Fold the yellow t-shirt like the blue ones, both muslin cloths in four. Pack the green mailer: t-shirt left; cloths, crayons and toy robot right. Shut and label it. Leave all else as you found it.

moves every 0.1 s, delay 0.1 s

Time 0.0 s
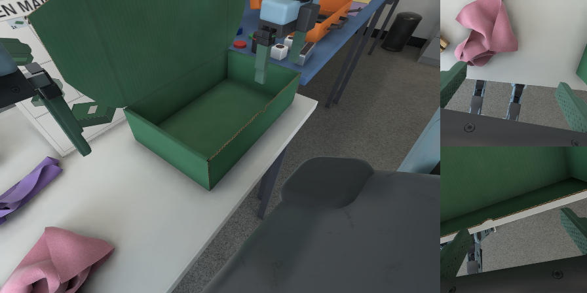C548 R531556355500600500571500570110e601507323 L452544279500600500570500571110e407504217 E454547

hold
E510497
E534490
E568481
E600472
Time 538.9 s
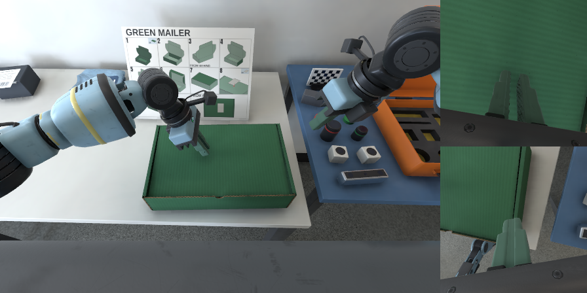C554 R553590329475595516592518534000e628551274 L492620333541591492497493400010e405574294 E500554

L491477503509497503500
L488479504511496504503
L484481505512496504500
L482482506513496505503
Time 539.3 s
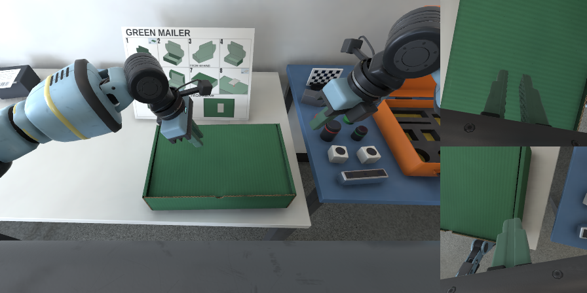C554 R553590329475595516592518534000e628551274 L487611335536593507502507400016e400569294 E500554

L479483507513496505500
L477485508512496505504
L475486509513496505500
L474487509513496505503
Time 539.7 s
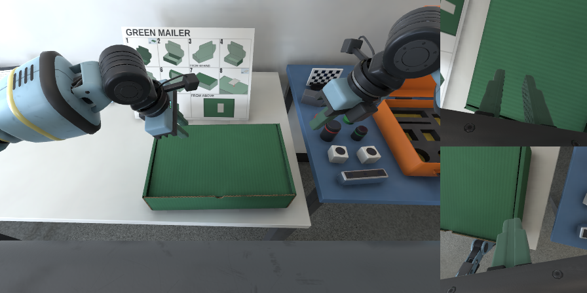C554 R553590329475595516592518534000e628551274 L476603339528591530508529405023e391563290 E500554

L473489508513496505500e481490489
L473491508513496505503
L472493509513496505500
L472495509512496505500
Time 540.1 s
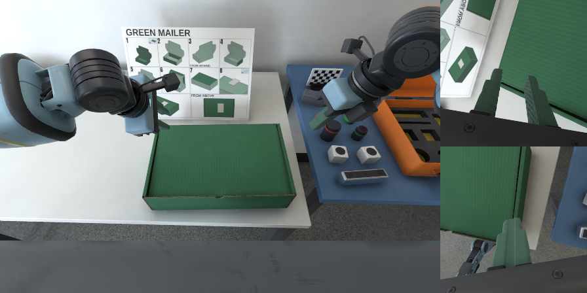C554 R553590329475595516592518534000e628551274 L464598343519585549511548413029e383560285 E500554

L472497509512496505500
L473499509513496504504
L473500509513496504500
L472501510513496505500
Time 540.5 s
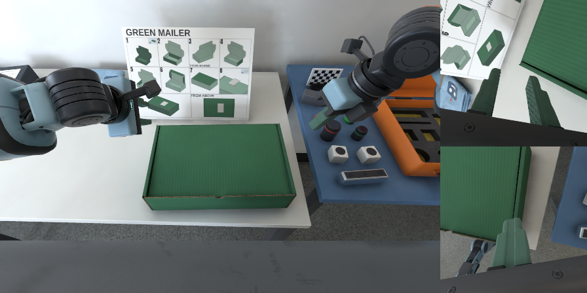C554 R553590329475595516592518534000e628551274 L452598347510575565512564424033e376561278 E500554

L471502511513496505500
L470504510513496505504
L469505510513496505500
L469506510513496505500
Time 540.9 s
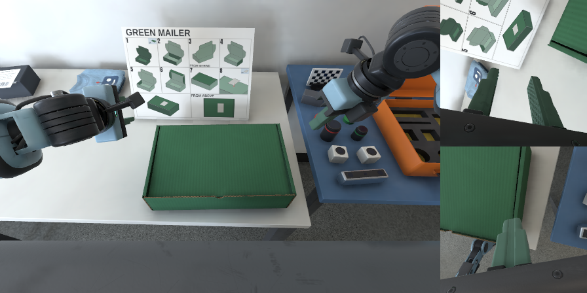C554 R553590329475595516592518534000e628551274 L441599351502563578511577437037e372562273 E500554

L469506509513496505500e490502483
L469507509513496505503e491502484
L469508508513496504500e492504484
L468510507512496504500
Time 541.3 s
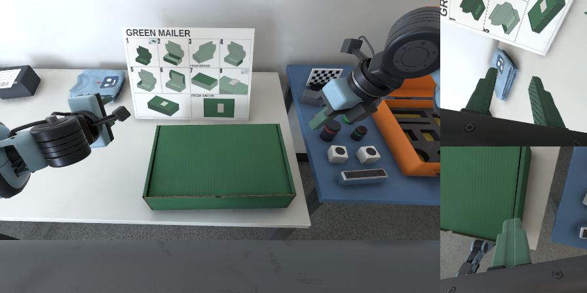C554 R553591329475595516592518534000e628551274 L426602356492544589508590457040e367564264 E500554

L468512506510497504500
L469515505509497504500
L472516504508498503500
L476515503507498502500
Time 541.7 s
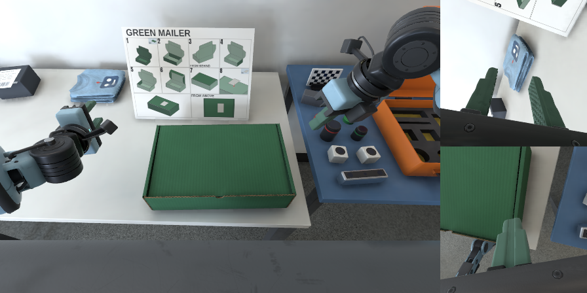C554 R553591329475595516592518534000e628551274 L414608358487532594505595469040e365566259 E500554

L481513502505498502500
L486510501503499501500
L492505501502499501500
hold
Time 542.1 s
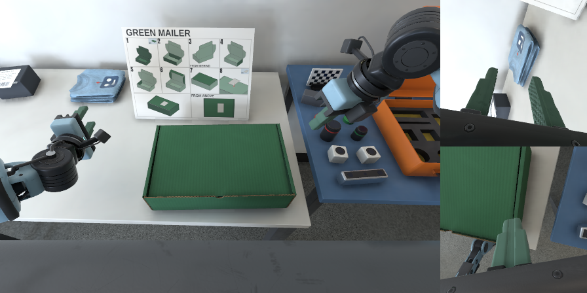C554 R553591329475595516592518534000e628551274 L406613359484525596503597476040e364569256 E500554

L500500500500500500500
hold
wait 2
B500502500
B501504500
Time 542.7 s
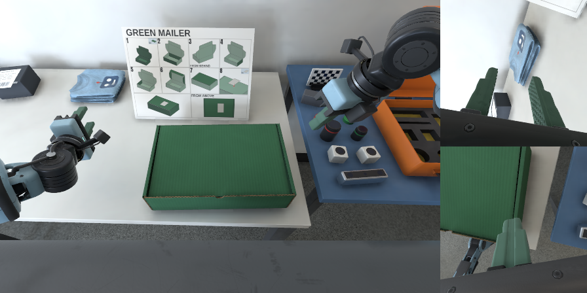C554 R553591329475595516592518534000e627551274 L406612359484525596503597476040e364569256 E500554

B502508500
B503511500
B504514500
B504517500
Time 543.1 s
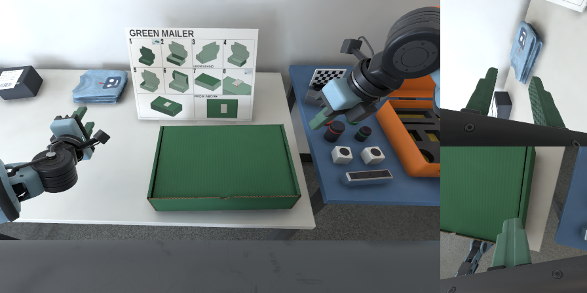C554 R553591329475595516592518534000e627551274 L406613359484525596503597476040e364569256 E500554

B505520501
B506523501
B506525500
B507528500
